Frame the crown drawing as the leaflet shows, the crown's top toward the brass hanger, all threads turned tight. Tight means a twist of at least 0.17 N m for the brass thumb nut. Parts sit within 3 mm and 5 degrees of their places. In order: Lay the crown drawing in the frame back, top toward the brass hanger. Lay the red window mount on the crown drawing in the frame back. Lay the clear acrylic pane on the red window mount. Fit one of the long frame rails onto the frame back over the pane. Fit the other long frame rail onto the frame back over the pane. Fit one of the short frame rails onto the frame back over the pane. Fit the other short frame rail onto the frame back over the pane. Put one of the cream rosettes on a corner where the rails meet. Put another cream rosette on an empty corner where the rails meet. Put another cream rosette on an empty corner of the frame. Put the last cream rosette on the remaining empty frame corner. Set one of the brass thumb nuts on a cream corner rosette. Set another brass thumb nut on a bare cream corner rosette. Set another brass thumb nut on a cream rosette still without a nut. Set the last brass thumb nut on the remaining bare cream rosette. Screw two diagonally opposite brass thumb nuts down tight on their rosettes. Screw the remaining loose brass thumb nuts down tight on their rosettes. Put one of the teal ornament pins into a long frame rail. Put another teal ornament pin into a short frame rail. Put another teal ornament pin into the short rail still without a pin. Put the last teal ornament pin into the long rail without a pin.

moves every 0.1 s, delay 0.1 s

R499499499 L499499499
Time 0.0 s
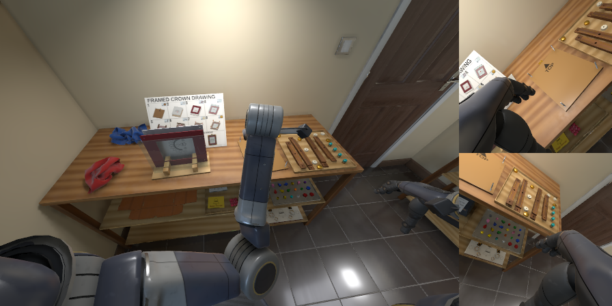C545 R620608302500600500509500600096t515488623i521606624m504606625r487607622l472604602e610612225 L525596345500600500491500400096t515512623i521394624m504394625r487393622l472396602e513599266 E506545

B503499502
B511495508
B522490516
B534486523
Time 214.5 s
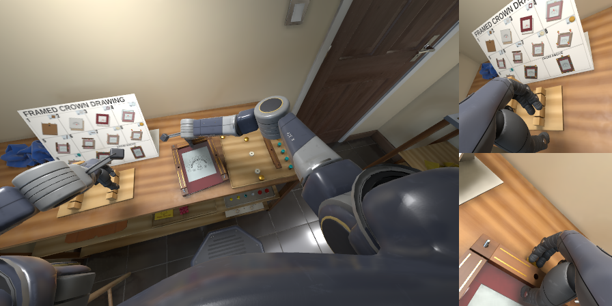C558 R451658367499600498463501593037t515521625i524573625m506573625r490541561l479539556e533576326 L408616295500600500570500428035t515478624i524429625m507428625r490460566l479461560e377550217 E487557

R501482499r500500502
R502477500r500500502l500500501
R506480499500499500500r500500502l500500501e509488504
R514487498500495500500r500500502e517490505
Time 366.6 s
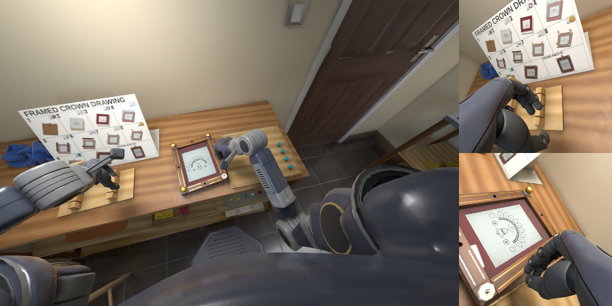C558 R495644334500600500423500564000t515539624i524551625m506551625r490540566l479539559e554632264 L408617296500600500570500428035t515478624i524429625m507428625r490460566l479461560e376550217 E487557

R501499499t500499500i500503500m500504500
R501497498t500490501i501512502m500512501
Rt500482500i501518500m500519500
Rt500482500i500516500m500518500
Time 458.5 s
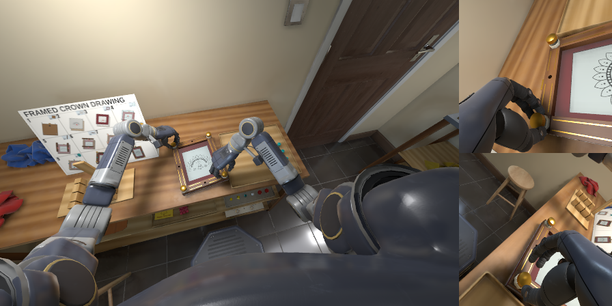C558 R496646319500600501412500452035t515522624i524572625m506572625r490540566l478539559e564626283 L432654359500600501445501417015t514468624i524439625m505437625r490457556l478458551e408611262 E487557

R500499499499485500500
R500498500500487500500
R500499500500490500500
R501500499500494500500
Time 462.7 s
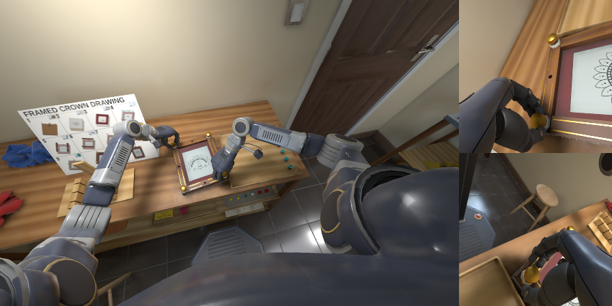C558 R496653320500600500428500431035t515522624i524572625m506572625r490540566l478539559e583595312 L432654359500600501445501417015t513468624i524439625m508436625r490457556l478458551e408611262 E487557

Rt500504500i500496500m500495500
Rt500504500i500496500m500495500
Rt500504500m500495500
Rt500504500i500496500m500498500
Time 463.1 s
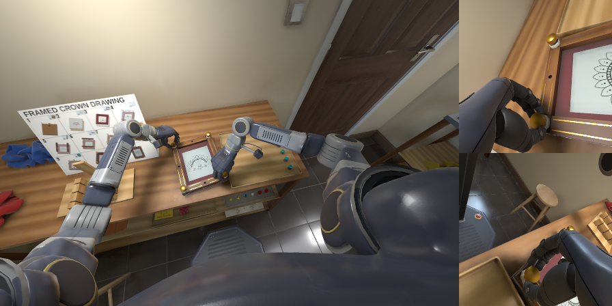C558 R496653320500600500428500431023t515528624i524566625m506565625r490540566l478539559e583595312 L432654359500600501444501417015t513468624i524439625m506437625r490457556l478458551e408611262 E487557

Rt500499500i500496501m500501500
Lt505470488
Rt500503499i499500500m500498499
Rt500508498i499498498m500495498r500500499l501500499
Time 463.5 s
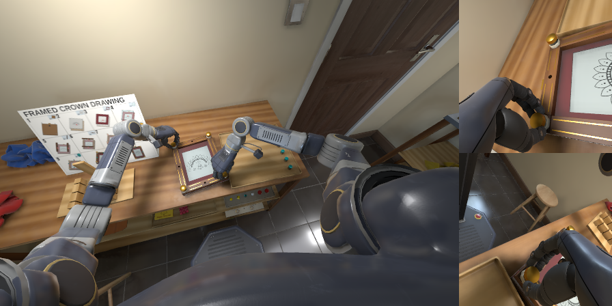C558 R496653320500600500428500431021t515528625i524563626m506565626r490540566l478539559e583595312 L432654359500600501444501417015t513468624i524439625m506437625r490457556l478458551e408611262 E487557

Rr500500497l501500497
Rm500496499
Rt500507499r500500497
Rt500508498i500497499m500495498r500500497l500500498
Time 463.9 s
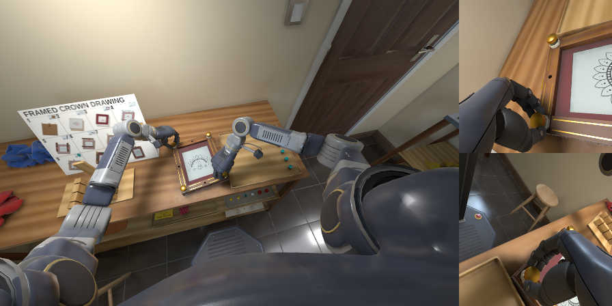C558 R496653320500600500428500431019t515530624i524563625m506564625r490540563l479540557e583595312 L432654359500600501444501417015t513468624i524439625m506437625r490457556l478458551e408611262 E487557

Rm500495498l500500498
Ri499496499r500500497l500500498 Lt506470487
Rt501511497i499495499m500494498r500500497l500501498 Lt504477492i497512496m500511496
R499500499t501518495i498492498m499491497r500501498l500501498 L501500500t501492498i499504499m500504499
Rt502524492i498489497m499488495r500501498l500501498 L502498501t500501500i500499500m500499500
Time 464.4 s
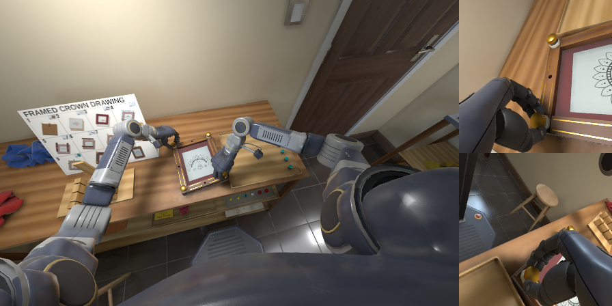C558 R496653320500600500428500431018t515530624i524563625m507563625r490540560l479540554e583595312 L432654359500600501444501417015t514468624i524439625m507437625r490457556l478458551e408611262 E487557

Rt502524491l500501498 Lt500502500i500498500m500498500
Rt502527490i498488496m500488495r499501498 Lt500502500i500496500m500496500
Rt502529488i498487495m500487494 Lt500502499i500495500m500495500
Rl500501499 L501499499500497500500t501505499i500494500m500495500r500502504l500502504
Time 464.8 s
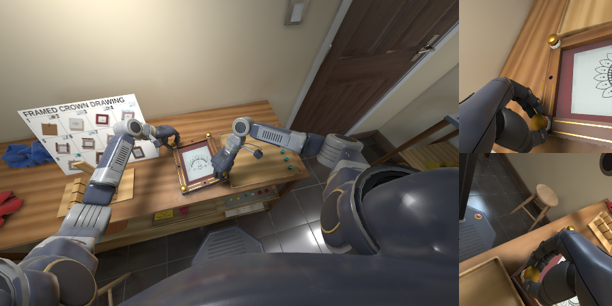C558 R496653320500600500428500431016t516531624i523562625m506562625r490541558l478541552e583595312 L432653359500600500444500417021t513472625i524437625m507435625r490457556l478458551e408611262 E487557

R499502499r500501499 L500499499500483500500m500498500r500501504l500501503
R499503499 L500500499500467500500t502503500r500502507l501502506
R499503499 L500500498500460500500t501500500l501500503
L500499499500458500500r500500504l500500503
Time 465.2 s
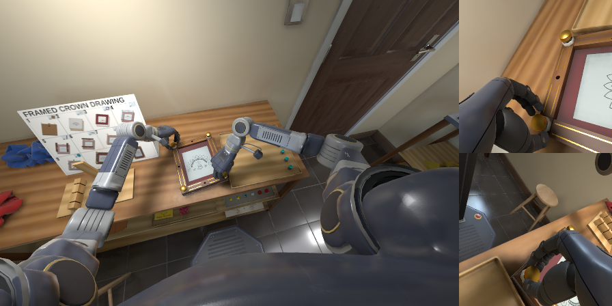C558 R496653320500600500428500431016t516531624i523562625m507562624r490542556l478542551e583595312 L432653359500600500467500406031t514477624i524431625m507431625r490459560l478459554e411614259 E487557

L500499500500458500500r500500502l500500502e516508503
L500500500500458500500t500496500i499504500m500503500r500500503l501501503
L500500500500458500500i499505500m500504500
L500500500500461500500t500496500
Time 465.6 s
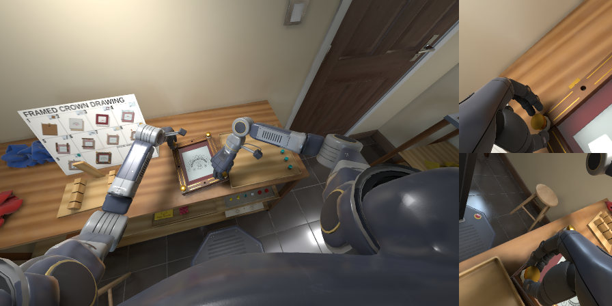C558 R496653320500600500428500431016t516531624i523562625m507562624r490542556l478542551e583596312 L432653359500600500528500404029t515476624i524431625m507431625r490459565l478460558e418619260 E487557

Rt501529488i499488496r500501499 L500499499500475500500t500497500i500505500m500504500
Lt500497500i500505500m500504500
L499500499t500497500i500505500m499500500
Lt500497500i500500499
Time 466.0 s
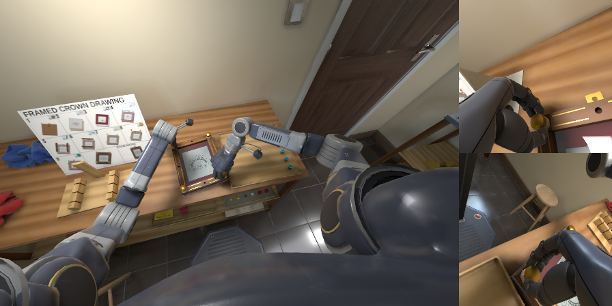C558 R496653320500600500428500431016t516531624i525562625m507562624r490543556l478542551e583596312 L432653359500600501562500422020t515471624i524437626m507435625r490459566l479461560e423618264 E487557

Lt501491498i499505498m499505498r500500499l500500499
Lt501483495i499509497m500510497r500500497l500500497
hold
Lt501482494i498510497m500510496r500500497
L500502499r500500497l501499498
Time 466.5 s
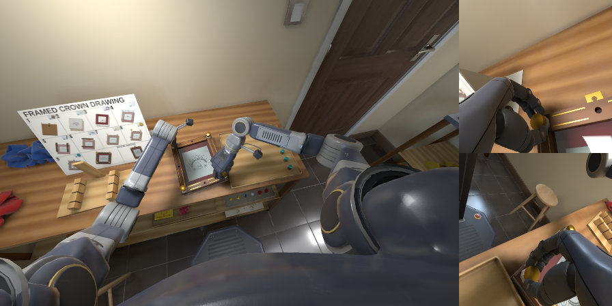C558 R496653320500600500428500431016t516531624i525561625m507562624r490543556l478542551e583596312 L432653359500600500562500421016t516469624i524439625m506436625r490460564l479461557e423618265 E487557

L500504499i498509497l501499498
Lt501481493i499510497r500500497l501499498
Lt501478492i499511496m500511496r500499497l500500498
Lt502475490i498512495m499512495l500500498
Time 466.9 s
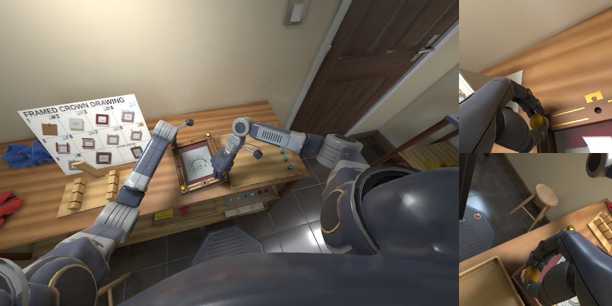C558 R496653320500600500428500431016t516531624i525561625m507562624r490543556l478542551e583596312 L432653360500600501562501421015t516469624i524440625m506436625r490460560l479460555e423618265 E487557

Lt502474489i497512495m499513494r500499497l500500498
R499503499500502499500 L499503498499501500500l500499498
R499503499500510499500 L499503498499509500500t502475490r500499498
R500503499500518500500 L499502498500518500500e490501490
R500503499500522500500 L499502498500523500500
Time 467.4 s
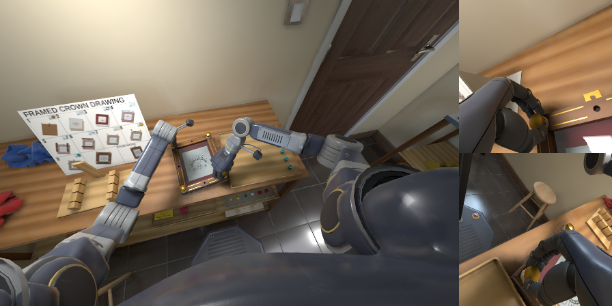C558 R496653320500600500423500436016t515531624i525561625m507562624r490543556l478542551e584596311 L432654360500600500557500418015t516468623i523440625m505437624r490458557l478459552e422618264 E487557

R499503499500522500500 L499502499500522500500t499475490m501512495r500499499l500499499
R499502500500514500500i497490497 L500502499500514500500
L500502499
R498502500t508528489i497491497m498485494 Lt494475490i498514495m500511496
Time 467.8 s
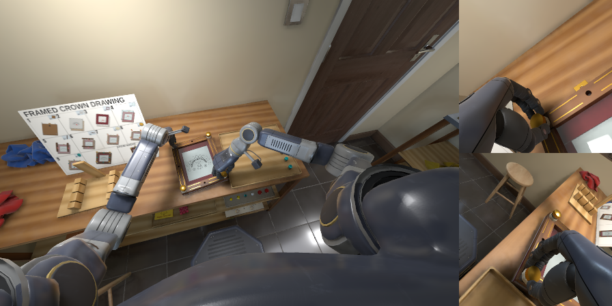C558 R496654320500600499409499459015t510532623i525560624m507563625r490543556l478542551e589599306 L432653360500600500533501406014t521468623i523439625m506438624r490457556l478458551e418619260 E487557

hold
R498502500501501500500t510528489 L500502499500502499500
R498502500501506500500e503499498 L500502499500507499500t493475490
R498502500500511500500 L500502499500511500500
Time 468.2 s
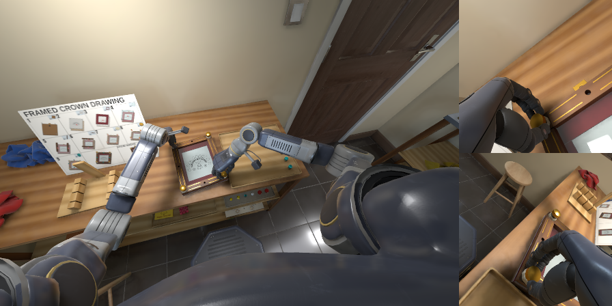C558 R496654320500600500409500460015t510532623i524560625m505563625r490543556l478542551e589599305 L432654360500600501532501405014t521468623i523439625m506438624r490457556l478458551e418619260 E487557

R499502500500509500500 L501502499500509500500t491475490
Rt511529488 Li499511496m500512495
hold
Lt494477490i499507497m499514494
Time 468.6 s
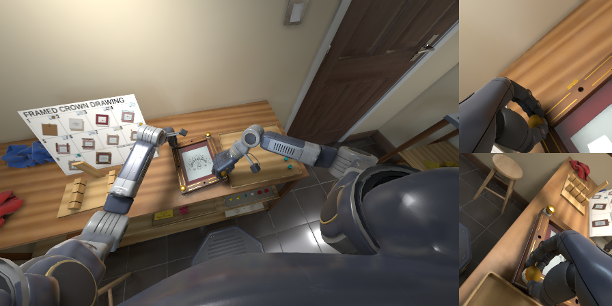C558 R496654320499600500405499469015t510532623i524561625m505563625r490543556l478542551e591599303 L432654360500600501521501402012t518467623i523443624m506436625r490457556l478458551e417619259 E487557

Rt512528488i497489496
hold
R499502499500501499500 L496502499500499500500
R498502499500506499500t513528488i497488495 L496501499500493500500t493478490m501515493
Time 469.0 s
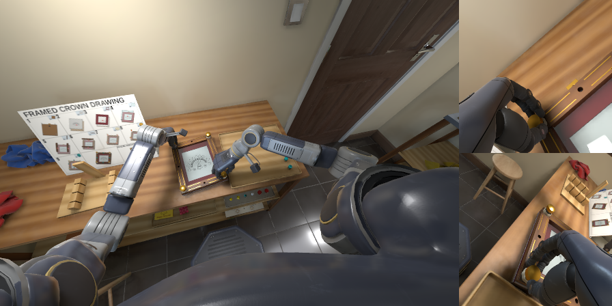C558 R496654320500600500405499469014t511533623i525561625m505563625r490543556l478542551e591599303 L433654360501600501521501402011t517466623i523443624m505436625r490457556l478458551e417619259 E487557

R498502499500511500500 L496501499499488500500
R499502499500509500500 L496502499499491501500
hold
L495501498500499500500i499505498
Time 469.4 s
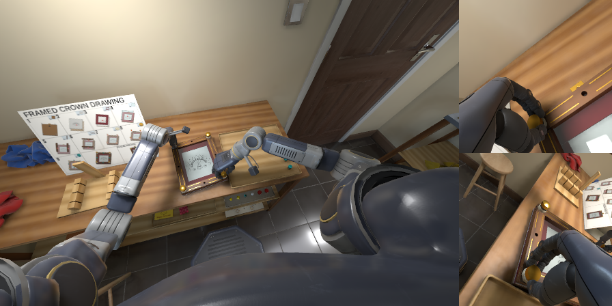C558 R496654320500600499402499479014t510533623i525561624m505563625r490543556l478542551e592600301 L433654360500600500532500405012t515467623i523444623m507436625r490457556l478458551e418619260 E487557

Rt515528488i496488496m500485493
hold
hold
R499500500t509515496i498493498m501492497 L495499498t497488496i500503499m499508497
R499498500t499500500i501499500m501500500 L495498498t500501500i500501500m500501500
